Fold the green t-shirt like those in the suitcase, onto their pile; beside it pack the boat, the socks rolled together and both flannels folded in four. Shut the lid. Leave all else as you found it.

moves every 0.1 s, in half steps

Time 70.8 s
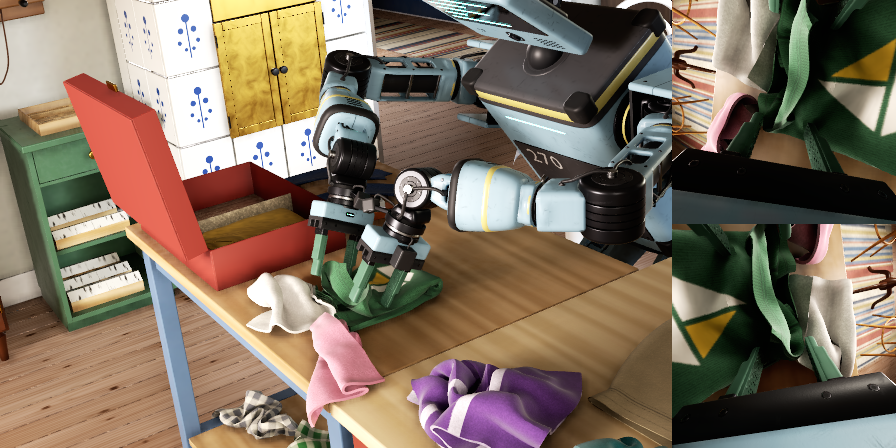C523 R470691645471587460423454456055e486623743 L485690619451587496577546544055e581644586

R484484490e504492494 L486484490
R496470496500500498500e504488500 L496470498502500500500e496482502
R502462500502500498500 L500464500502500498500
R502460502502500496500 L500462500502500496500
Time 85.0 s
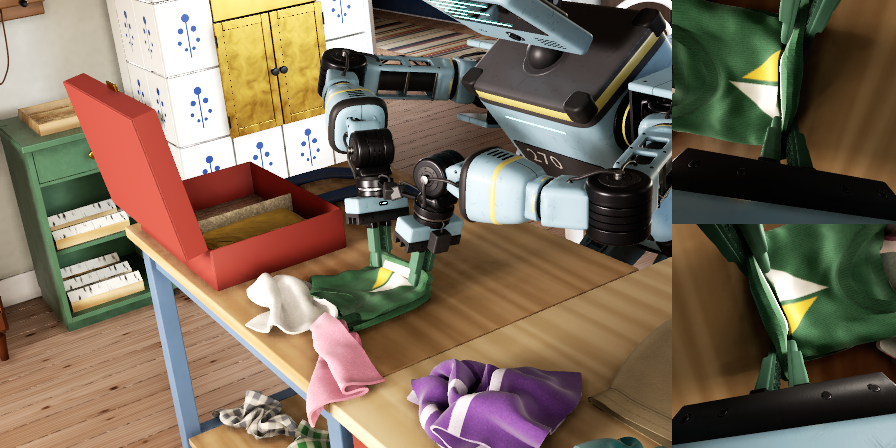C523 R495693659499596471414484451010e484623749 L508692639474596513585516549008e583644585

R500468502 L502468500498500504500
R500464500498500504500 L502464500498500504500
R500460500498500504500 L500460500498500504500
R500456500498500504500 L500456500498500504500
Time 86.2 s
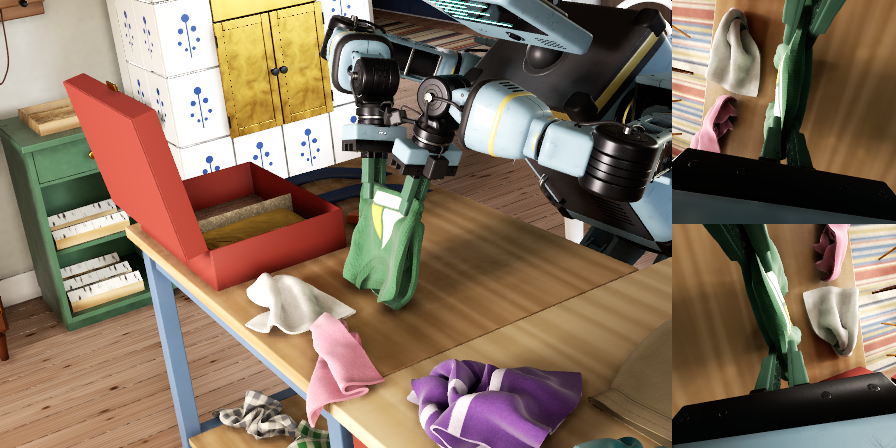C523 R494658658487593465417470452010e489606754 L506657638463593507583530548008e583627586

R494432498496500506500e506486502 L492432496496500506500
R496436498496500508500e504492498 L492434496496500506500
R494438496e502498494 L492436494496500506500
R496440496498500506500e504494494 L494442494496500506500
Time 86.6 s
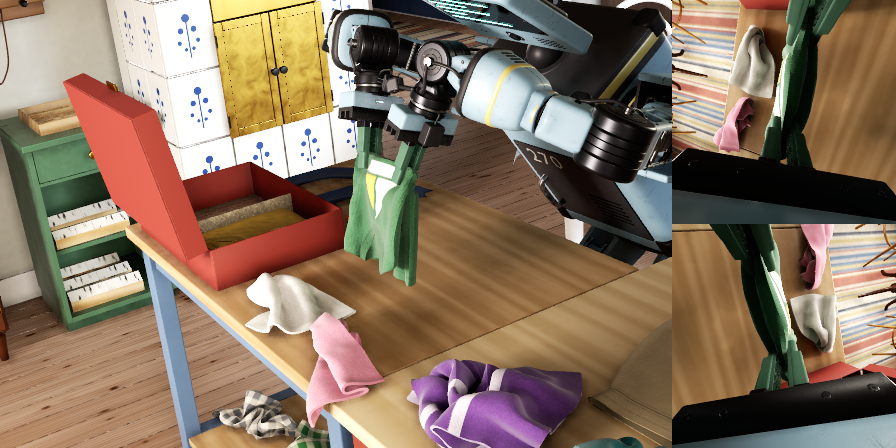C523 R493645658483591462419466453010e490604754 L505644638460591505582534547008e583620588

R494444496498500506500e506490494 L492444496496500506500
R494446498496500506500e506490492 L492446496496500506500
R496452498496500504500e502498492 L494452496
R496456498498500504500e504496492 L494456496498500504500
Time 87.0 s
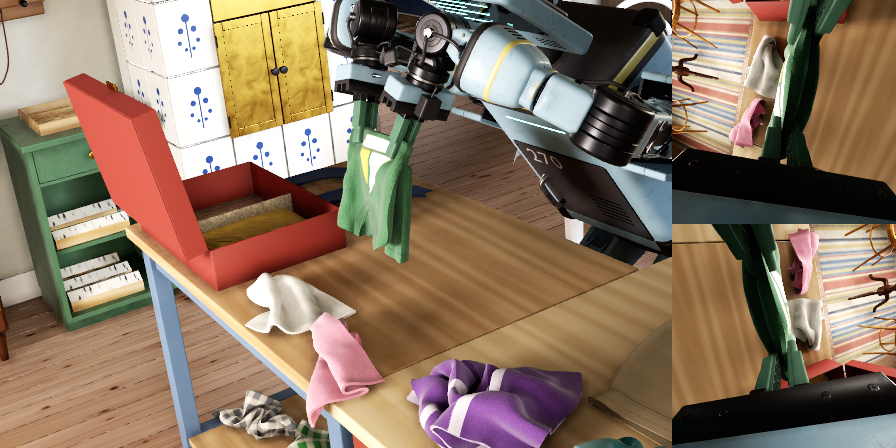C523 R491632657480590460420462454010e491603753 L503631637456590502580538546008e582614590

R496462496498500504500 L494460496498500504500
R496466498498500504500 L496466496498500504500
R498480498 L498480498
hold
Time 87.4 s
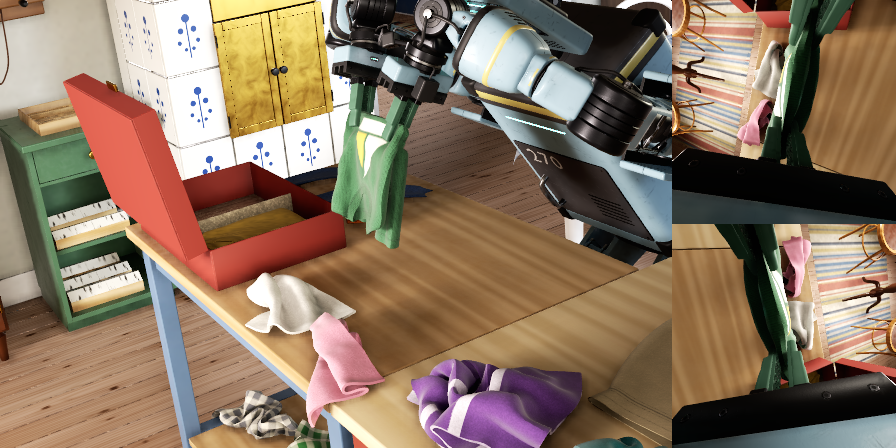C523 R491625656478589460421460454010e492601751 L502624636454589502579541545008e582611592

R498500500
hold
hold
L500500500
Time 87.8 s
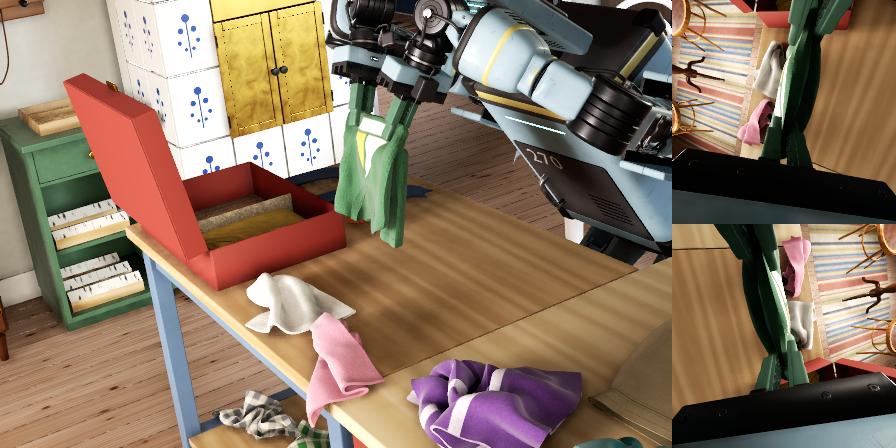C523 R490625656478589460421460454010e492601751 L502624636454589502579541545008e582611592

hold
hold
hold
hold
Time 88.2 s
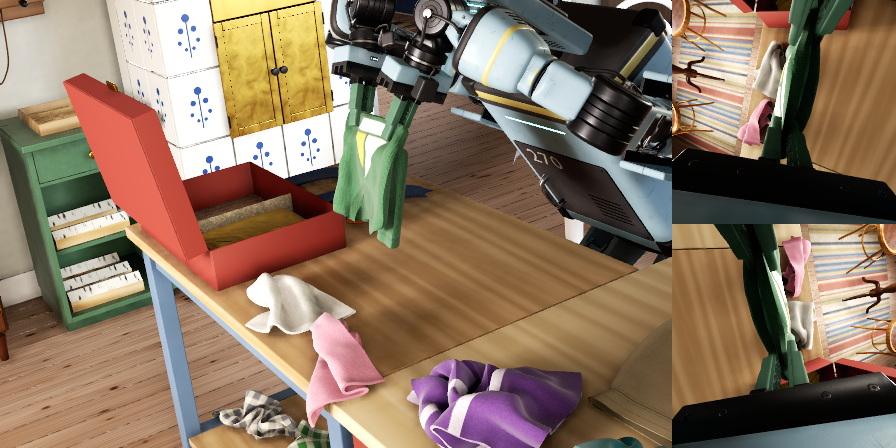C523 R490625656478589460421460454010e492601751 L502624636454589502579541545008e582611592

hold
hold
hold
hold
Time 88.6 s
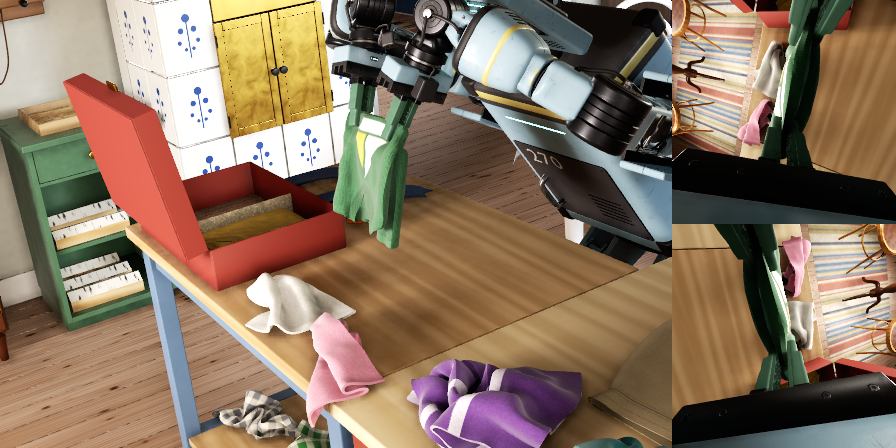C523 R490625656478589460421460454010e492601751 L502624636454589502579541545008e582611592

hold
hold
hold
hold
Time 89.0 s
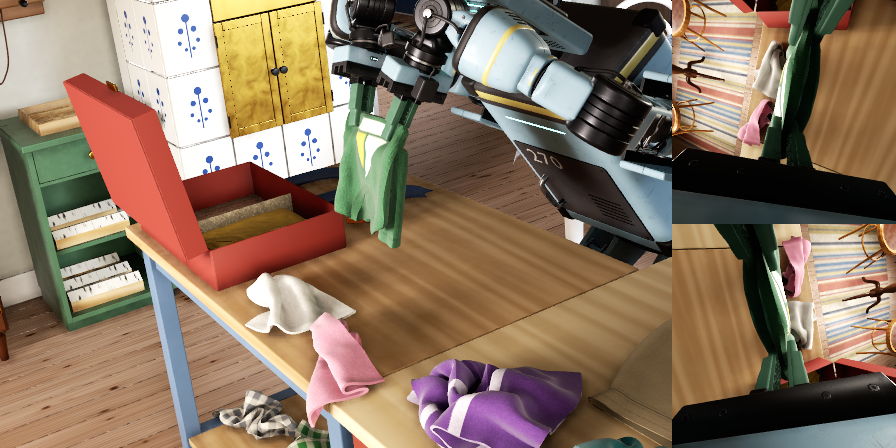C523 R490625656478589460421460454010e492601751 L502624636454589502579541545008e582611592

hold
hold
hold
hold
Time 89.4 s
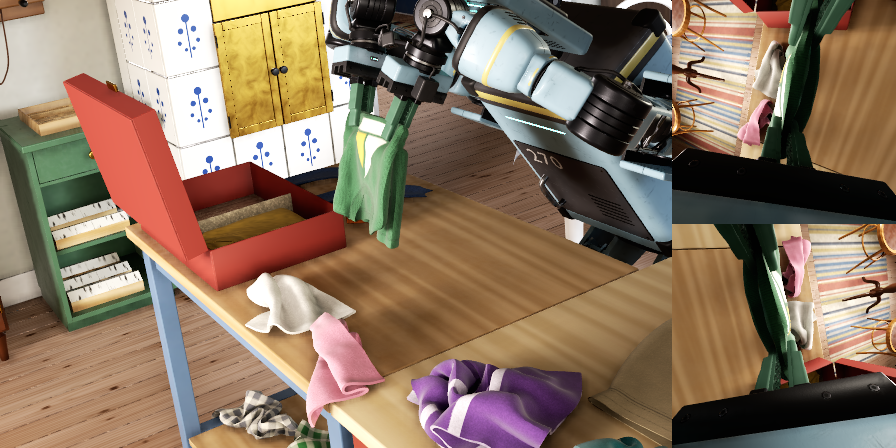C523 R490625656478589460421460454010e492601751 L502624636454589502579541545008e582611592

hold
hold
hold
hold
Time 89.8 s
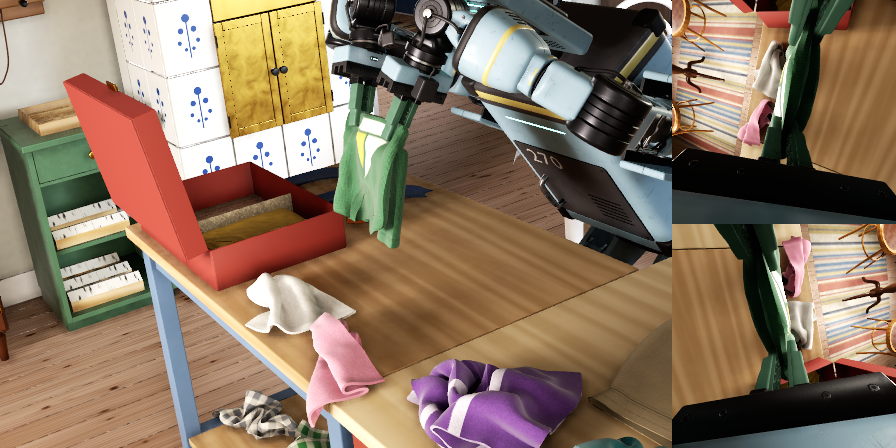C523 R490625656478589460421460454010e492601751 L502624636454589502579541545008e582611592

B500497500
B500493500
B500489500
B500486500
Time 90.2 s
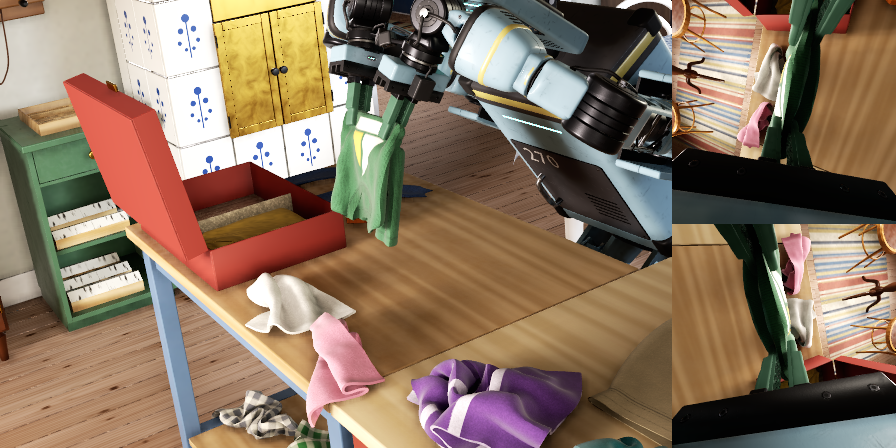C523 R489625659478589460421460454010e491601753 L501624639454589502579541545008e581611594

B500482500
B500478499
B500475499
B500473500
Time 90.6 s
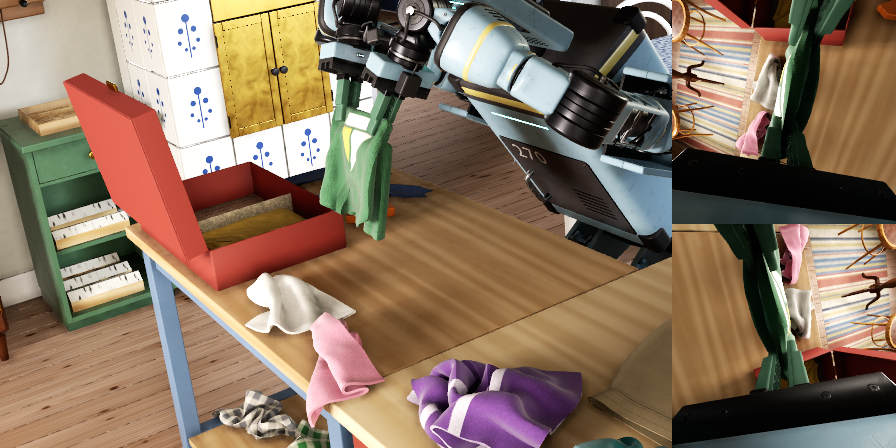C523 R484625668478589460421460454010e486601762 L496624648454589502579541545008e576611602

B500470500
B500467500
B500465499
B500464499
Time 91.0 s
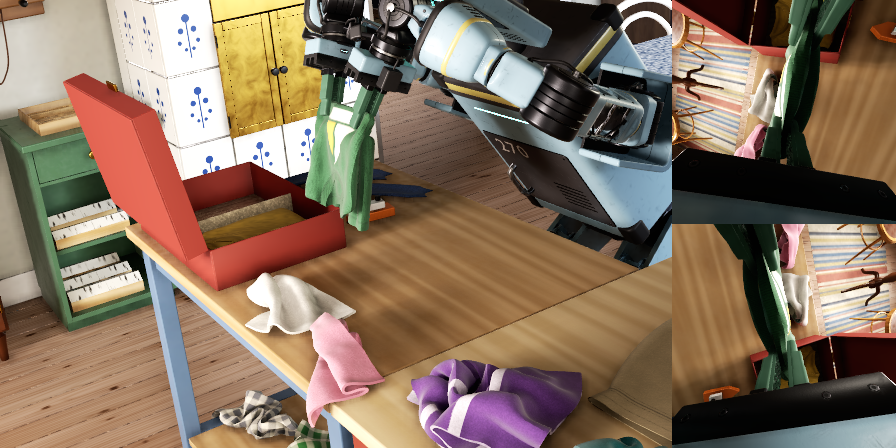C523 R476625681478589460421460454010e479601774 L488624660454589502579541545008e569611614

B500463499
B500462500
B500462500
B500461500
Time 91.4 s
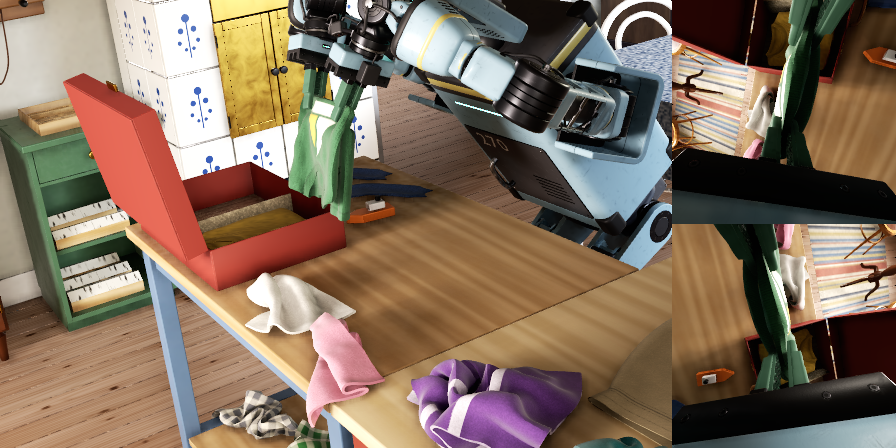C523 R468625695478589460421460454010e471601788 L480624675454589502580541545008e560611628

B500462499
B500463499
B500464499
B500465500
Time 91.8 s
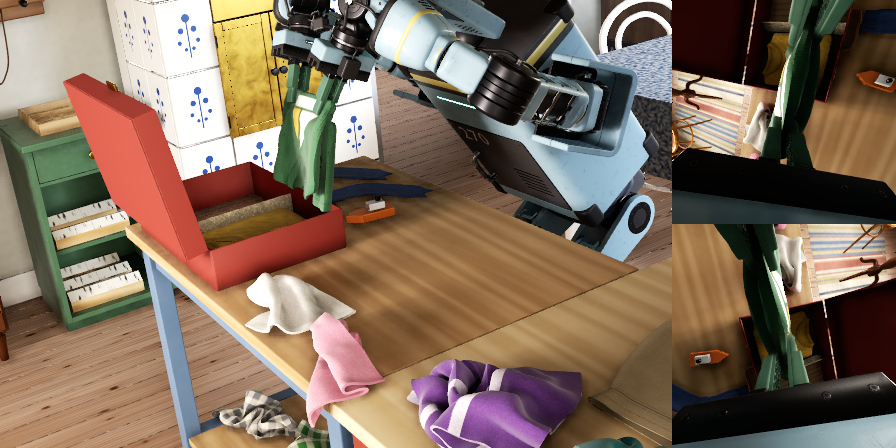C523 R461625708478589460421460455010e463601803 L473624687454589502580541545008e552611643

B500467500
B500469500
B500472499
B500475499
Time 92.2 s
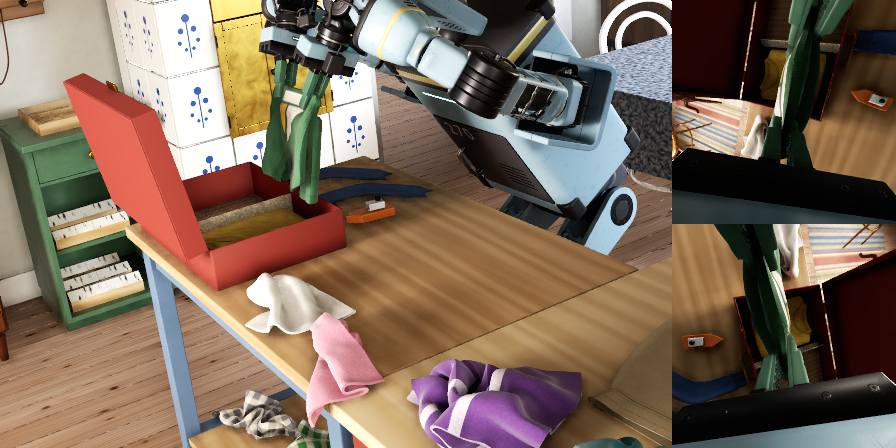C523 R454625721478589460420460455010e457601814 L465624700454589502580541545008e545611655

B500478500
B500481500
B500485500
B500489500
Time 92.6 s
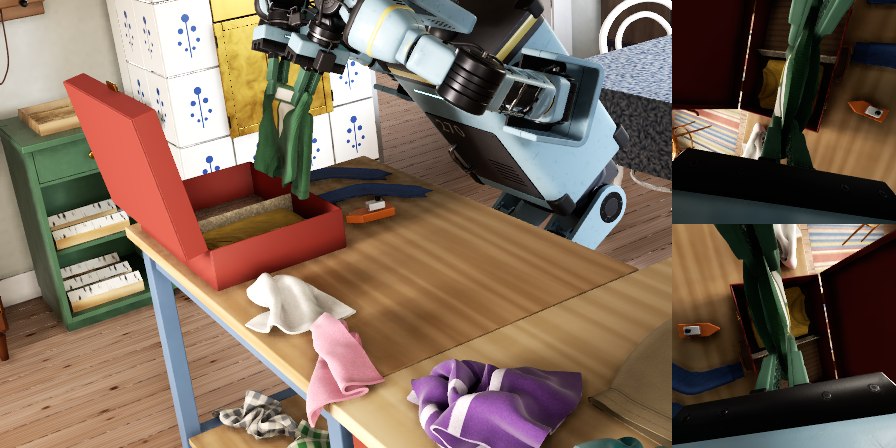C523 R450625728478589460420460455010e453601822 L461624707454589502580541545008e541611662

B500492500
hold
hold
hold
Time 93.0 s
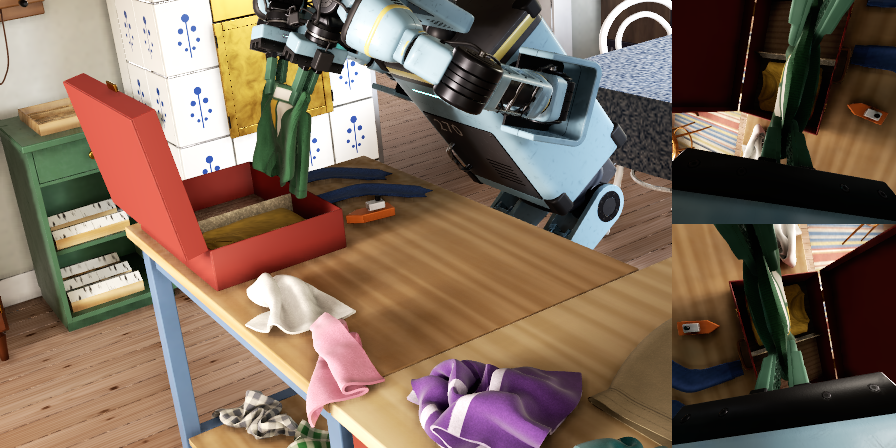C523 R449625729478589460420460455010e452601824 L461624708454589502580541545008e540611664

hold
hold
hold
hold
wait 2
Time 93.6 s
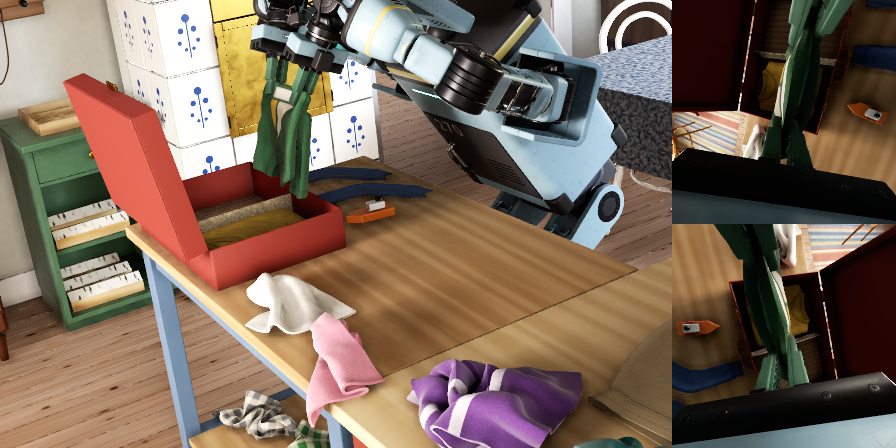C523 R449625729478589460420460455010e452601824 L461624708454589502580541545008e540611664

hold
hold
R486500490498500502500 L486500490
R472502480 L472502482498498502500
R464504476498500504500 L464506478498498504500
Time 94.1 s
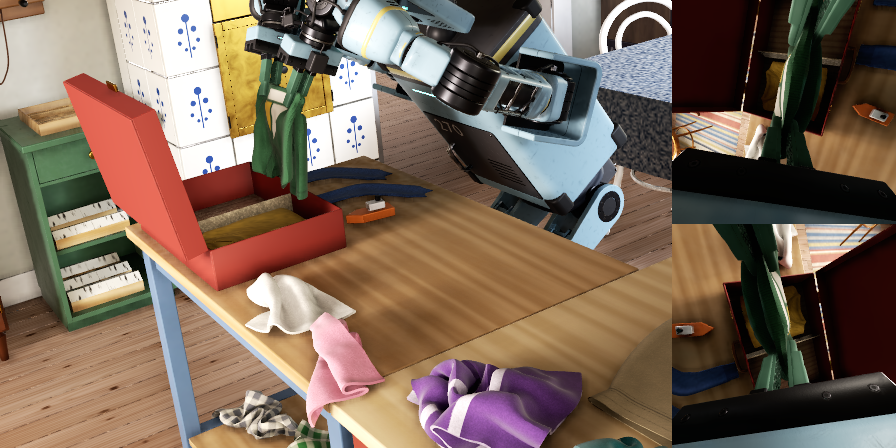C523 R445625726477588459421459455010e451601822 L457625706453588501579541545008e539611664

R462506478 L462506476
R460506478496500504500 L462506476496500504500
R458506476496500504500 L460508476496500506500
R458508474496500506500 L456510476
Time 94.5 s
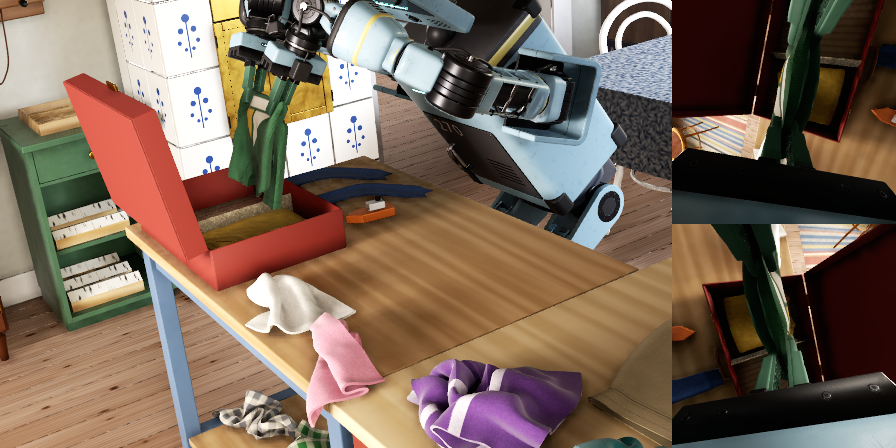C523 R436627721475587457422456456010e451604818 L448626701451587500578544544008e536613666

R456512474e502506482 L456510472498500504500
R454514474498500506500 L456514472496500506500
R454514474496500506500 L454516474496500506500
R452520472496500506500 L452522472496500506500e486508510
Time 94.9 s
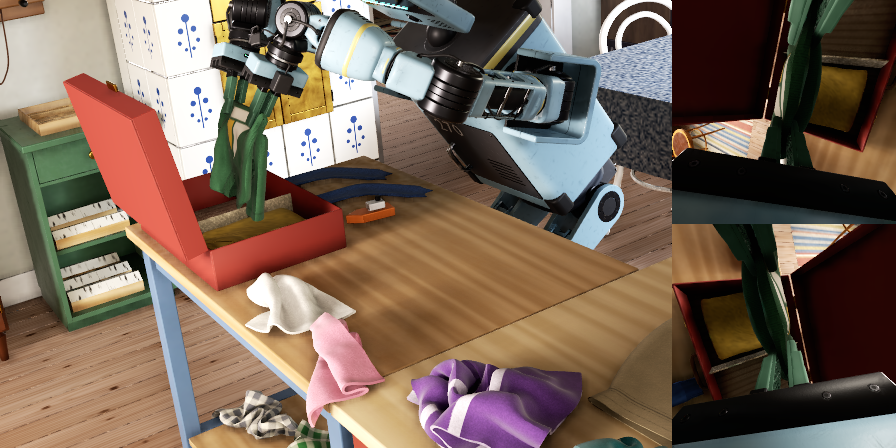C523 R428629716472585456424453456010e451606813 L440629696448586498577547544008e532615668

R450526470496500508500 L450526470496500508500
R452530472496500508500 L452530472496500508500
R458532476496500506500 L458532476496500506500
R470534484496500504500 L472534484496500504500
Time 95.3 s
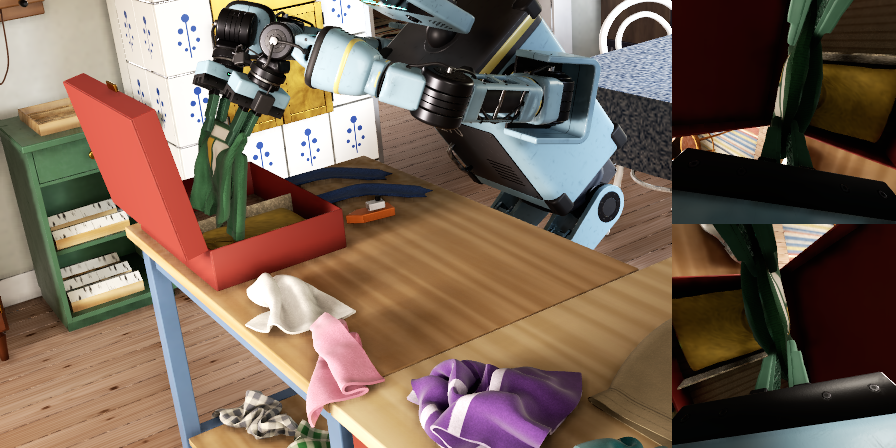C523 R418636710469583454426448457010e451611808 L429635690445583496574552542008e528619670

R484534490 L484534490498500504500
R492534496e494510504 L494536494
R496536498 L498536498
R498536500 L500536500
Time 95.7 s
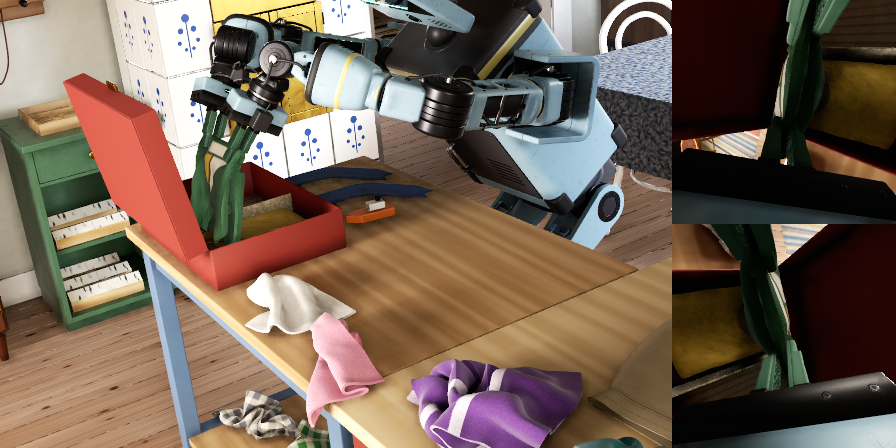C523 R415645709468582453426447458010e450615808 L427644688443582496574553542008e528623669

R500538502 L500536500
R504534504 L504534502
R510532506 L512534506500500498500
R520532512502502500500 L522532512
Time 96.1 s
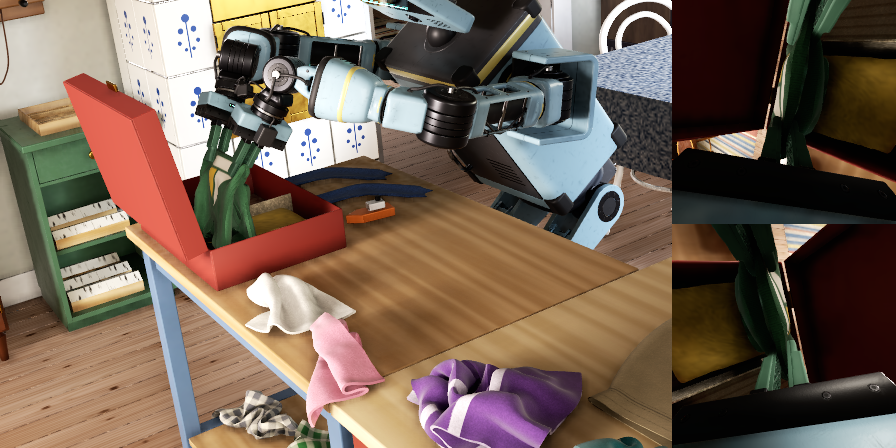C523 R417652710468582453426447458010e448618810 L429651689444583496574552542008e529627667

R530532518502500498500 L530530518502500496500e520506482
R534530520502500496500 L534530520502500496500
R534530520502500496500 L534530520502500496500
R532534518504500496500 L534536518502500496500
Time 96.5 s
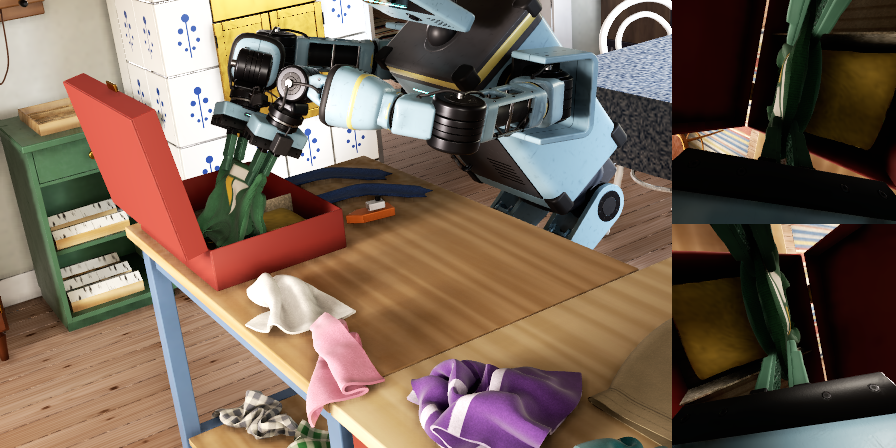C523 R424659714470584455425450457010e446620815 L436658694446584497575550543008e533629663

R530536518504500494500 L532534518504500496500
R530536518e494508514 L530534518504500494500
R530534518502500496500e496502514 L530534518502500494500
R528532518502500496500 L528534516502500494500
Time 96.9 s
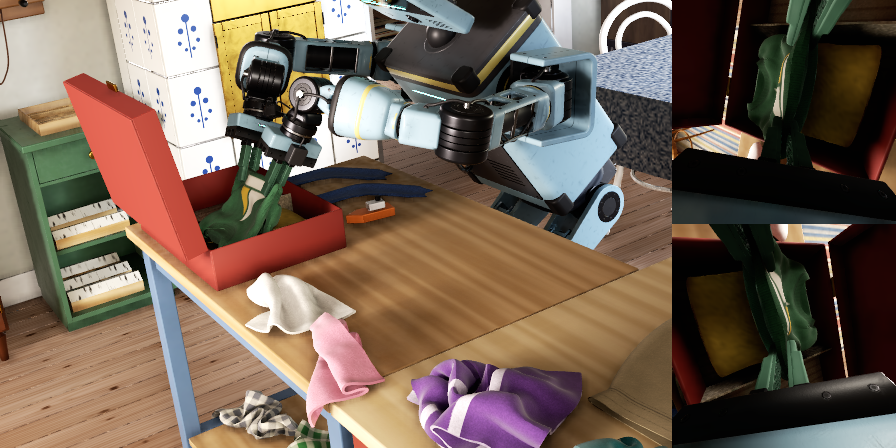C523 R430666717472586456423453456010e444622819 L442665697449586498577547544008e536633660

R526532516504500494500 L528532516502500496500
R524532516 L526532516502500496500
R524532514502500496500 L526532514502500496500e512504492
R524530514502500496500 L524530512502500494500e512506492
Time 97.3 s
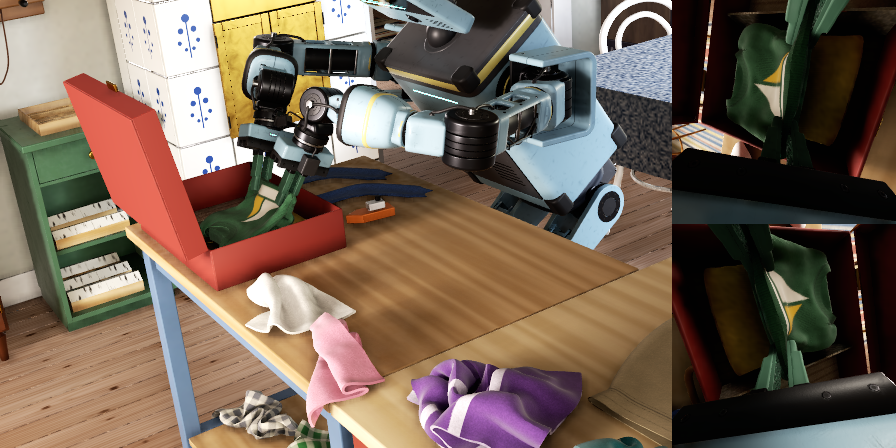C523 R436673721476587458422457455010e443624821 L448672701452588500578543545008e538636658

R522528512502500496500 L520526512502500496500
R518526512502500496500 L518526512502500496500
R516522510502500496500 L516522510502500496500
R514520508 L516520508
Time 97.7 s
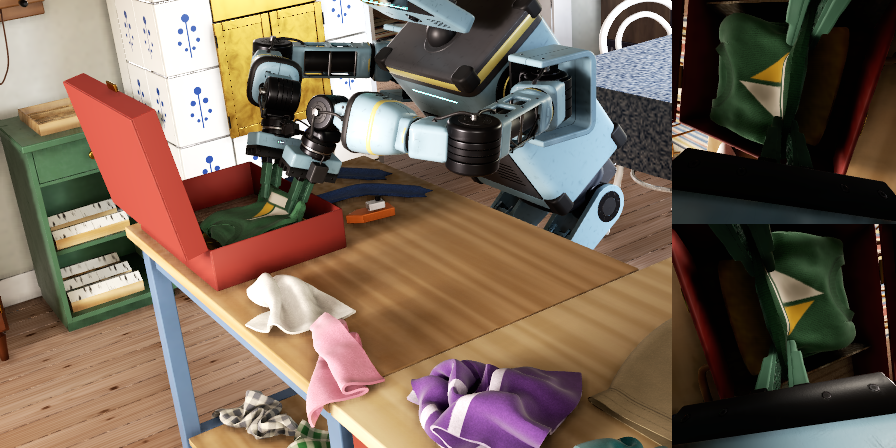C523 R440679723478589459420460455010e443626822 L452678703454589501579540546008e540638657

R514520508502500498500 L514518506502500498500
R512518508502500498500 L512516506502500498500
R510516506502500498500 L510516508502500498500
R508514504 L510516506502500498500
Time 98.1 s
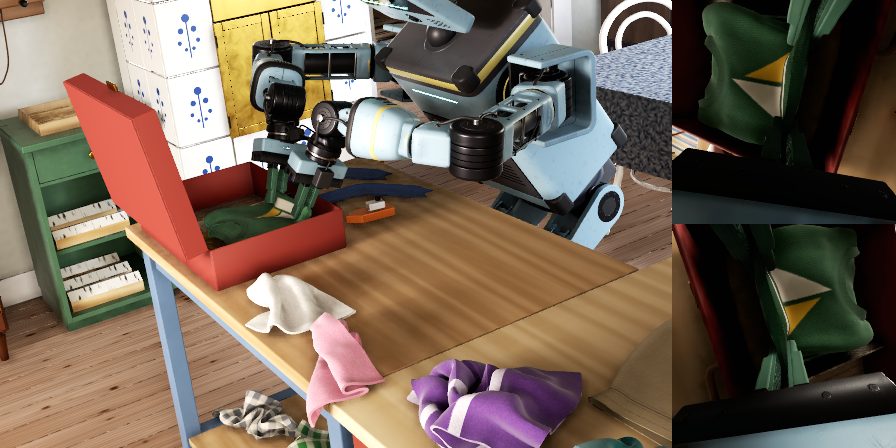C523 R443682725479589460420461454010e442628823 L454681704455589502580539546008e541640657

R508512504502500498500 L508514504
R508510504 L506512504500500498500
R506510504500500498500 L506510504
hold
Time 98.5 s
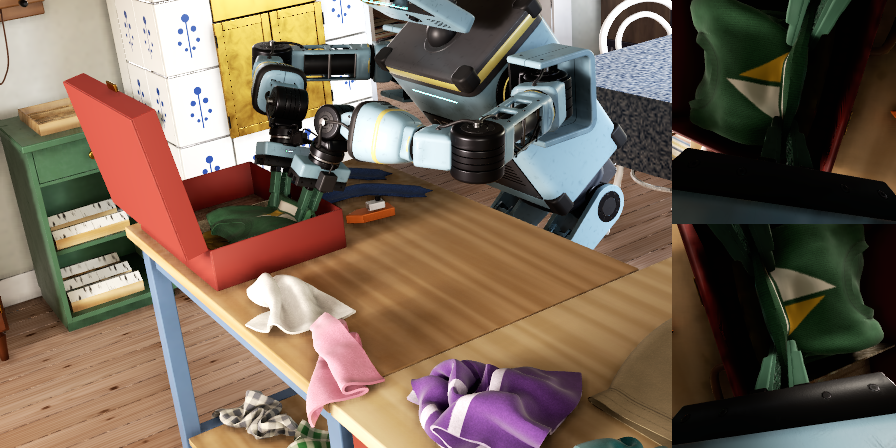C523 R444684725480590461420462454010e442629823 L456684705456590502580538546008e541641656

hold
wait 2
L500502500502500498510
R500500500500500500510 L500500500502500498511
R500498500500500500509 L500498500
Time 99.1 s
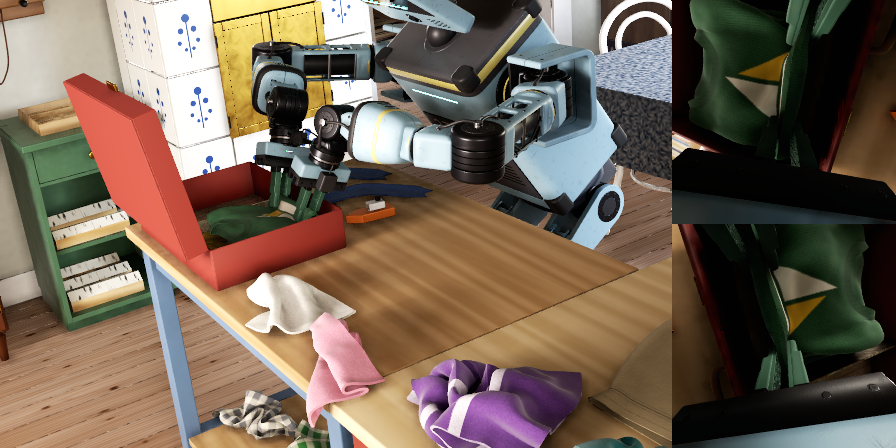C523 R444684725480590461420462454017e442629823 L456684705457590503580537547019e541642656

R500496500500500500511 L498496500500500500509
L498496500
R498496498500500500518 L500496500500500500509
R498496498 L500496500
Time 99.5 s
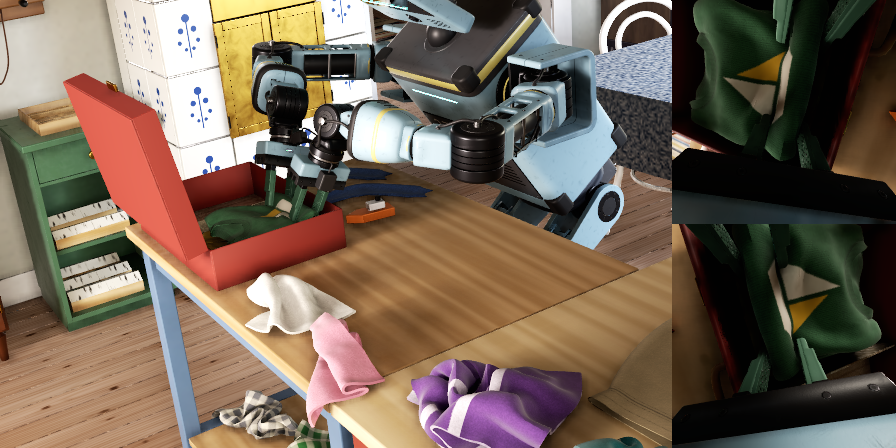C523 R444684725480590461420462454038e442629823 L456683705457590503580537547037e541641656

R500492500 L500494498
R502482502502500498500 L502484500500500498500
R504472504504500496500 L504472502502500496500
R506468504504500494500 L506466502504500496500
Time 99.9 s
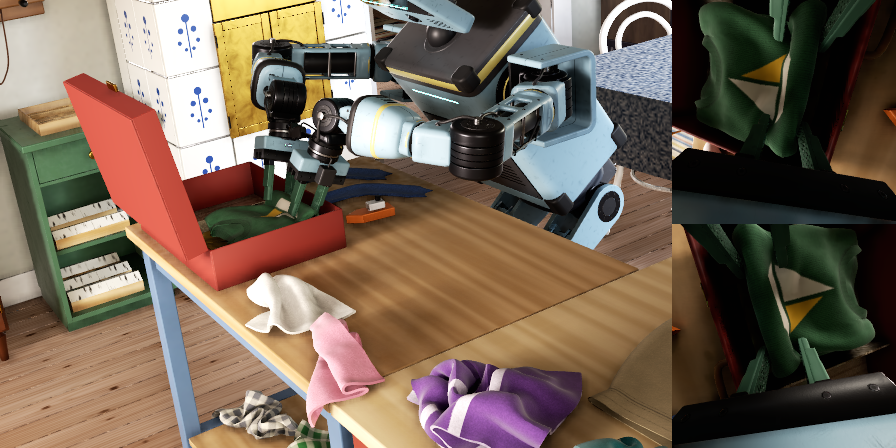C523 R444680726482591462419464454038e442627823 L456679705458591503581536547037e541640657

R506468504502500494503 L508468502504500494503
R506468506502500494500e504480502 L508468502502500494500e496476504
R506466506504500494507 L506466502502502494509e496474504
R504460510504500494500 L510460500504500494500
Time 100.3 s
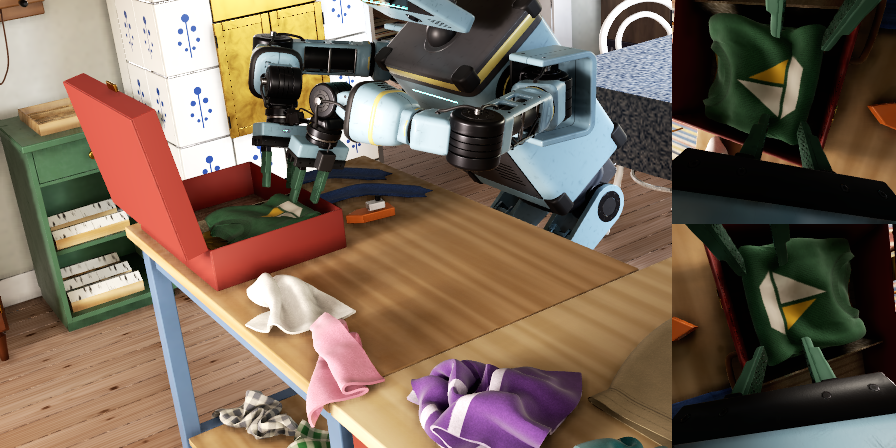C523 R446673727486592464417469453047e443623824 L458672705462592506582531547037e540635657

R504454514504500492507 L514454496506500492516
R502448518504500492500 L516450494504500492500
R504450518506500492506 L516450494504500492522
R504450516506500492500 L516450494504500492500
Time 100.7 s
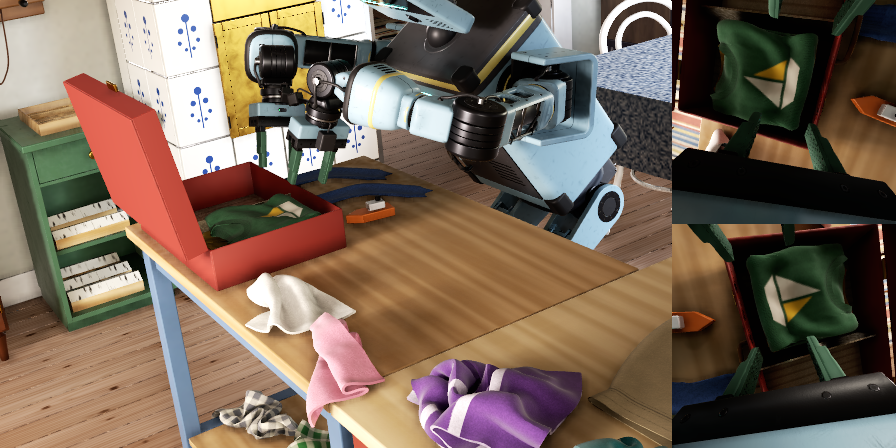C523 R446664730490594466416474452059e444620825 L461663705466594508584526548059e541630657

R504454514504500492500e506476506 L514454494504500492500
R502472510 L510472498
L504490500502500498500
hold
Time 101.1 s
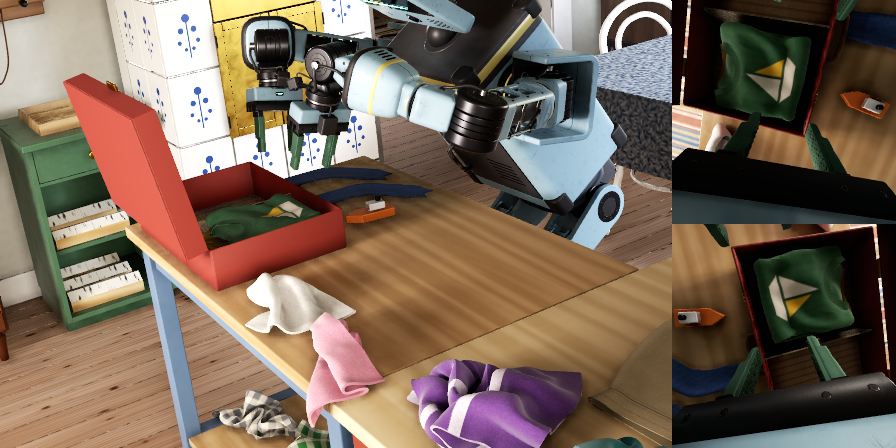C523 R447656733494595468415479452060e445616826 L463655704471595511585521549060e541627657

hold
hold
R512502502500514496500 L516500496500496498500
R524506504500526494500 L532500490498492494503
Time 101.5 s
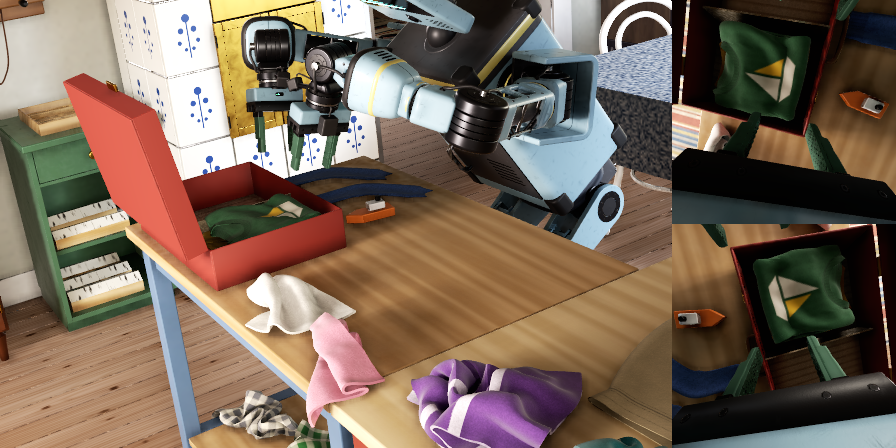C523 R447656733494595469413480455060e445616826 L464655704471595511584520550060e542628657

R530506506502530494500 L540498488498490494500
R530506506502532494500 L540498488500490494500e526488488
R530506506500532492500 L540498490500492492500
R530506506500532492497 L540498488500492492500
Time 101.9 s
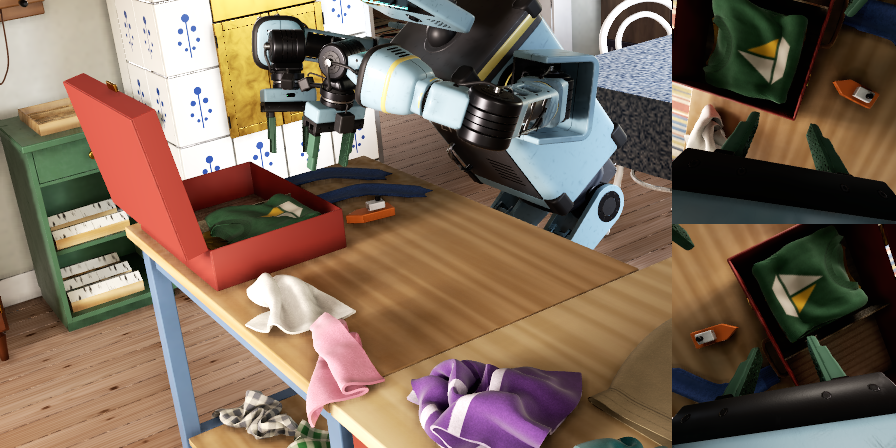C523 R453658734492595471405484474060e445614825 L472655701474596508582517555063e547626654

R530508506500532492500 L540500490500490492500
R530506504500532494500e506486494 L540498490500490494503
R530506504500530494500e506486494 L540498488498492494500
R530506506500530492500e506488492 L540498488498492492500
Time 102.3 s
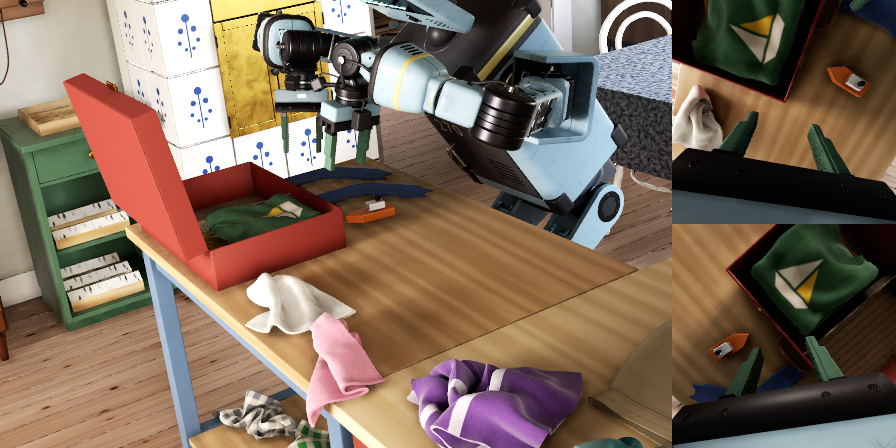C523 R461659735490596473401490500057e446612824 L482655698479598506578513561066e553626652

R530508506500532492500e504490496 L540498490500490492500
R530506506500532492500e506488492 L540498490500490494500
R530506506500532492500 L540498490500490494500
R530508506500532492500 L540498490500492492504
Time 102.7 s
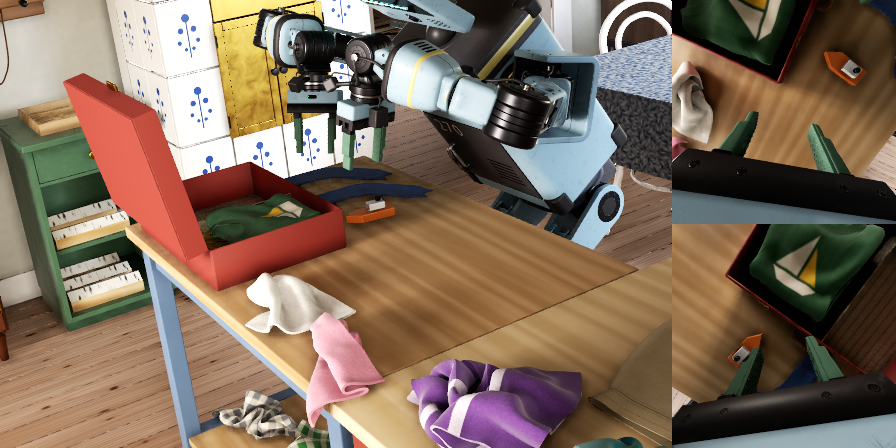C523 R467660736490596475403496524057e447610823 L490654696484599504574509566066e558625649

R530512504502530494500 L538498490500492492500
R530514502502530494497 L538500492498490492500
R532518502500532496500 L542500492498488494500
R532522502498534498500 L542500494500486494500
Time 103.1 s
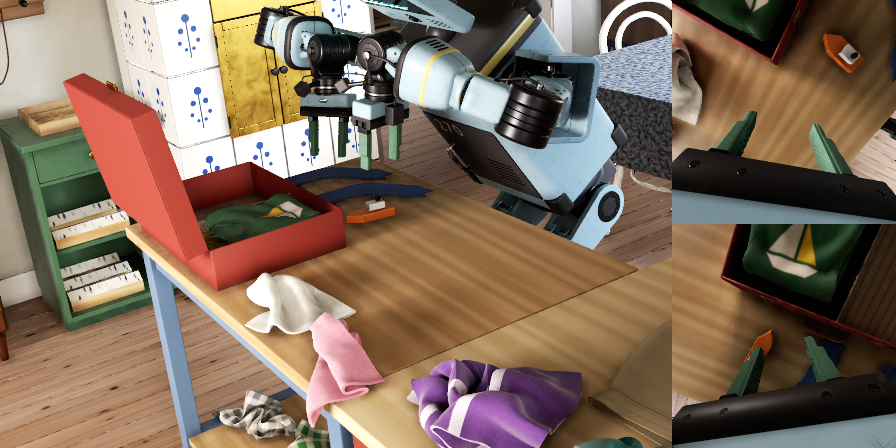C523 R474664737489597479411500546054e449608819 L499654694488599502570506572070e564625648

R530524500498536500500 L540500496500484494500
R530528498498534502500e514486472 L540500498500484494503
R532530498500534502500e518486464 L542500498500484494500
R532530498500534500500e516492464 L542500498500484494500
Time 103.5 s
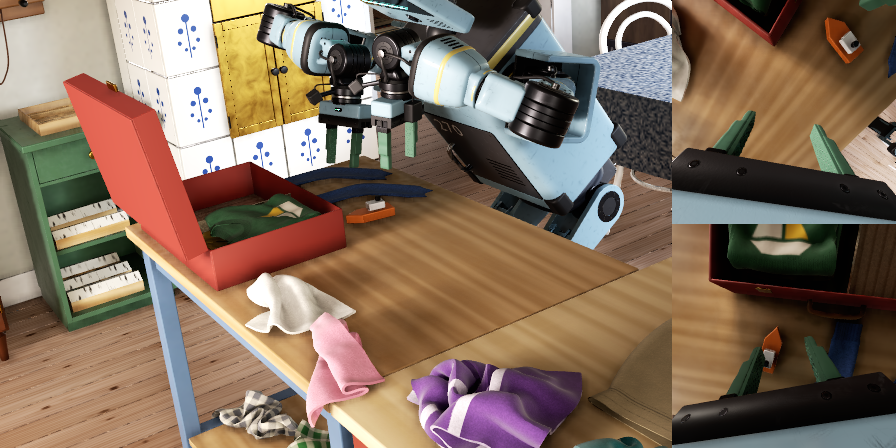C523 R481670737483597482426500568054e452606813 L508654693492600501561503580073e570625646

R532530498498534500497 L540500496500486494500
R532530498498534500500 L540500498500486494500
R532530498500536500500 L542498498500484494500
R532530498500536500500 L542498498500484494500
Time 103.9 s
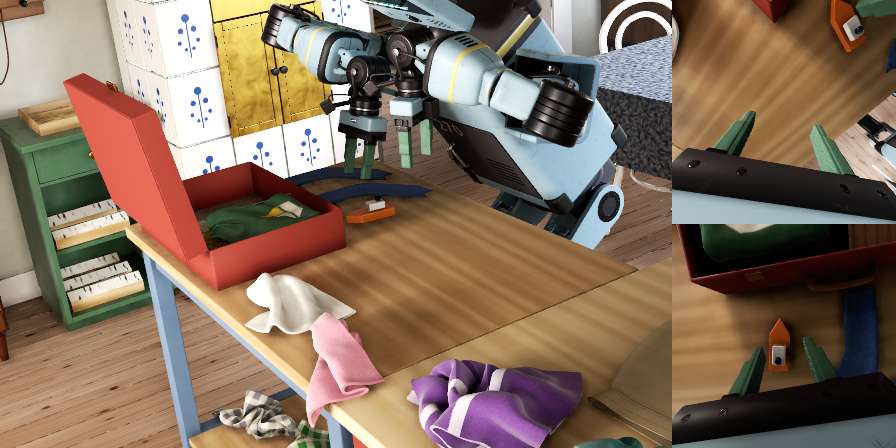C523 R488676736479597486446500584051e455606805 L517654693496600501551501586073e575625645

R532530500498534502500 L542500498498484494503
R530528500498532502500 L538500498498486494500e528496498
R518518500500520500500 L524500500500492496500e520492500
R506506500 L508500500e508496500
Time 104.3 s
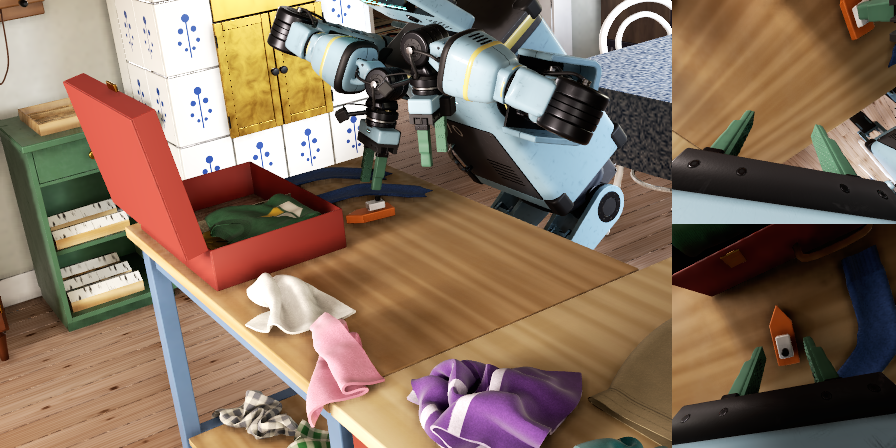C523 R494682736475596491466500594051e459606797 L525654692500600500543500591076e581624645

hold
hold
hold
hold
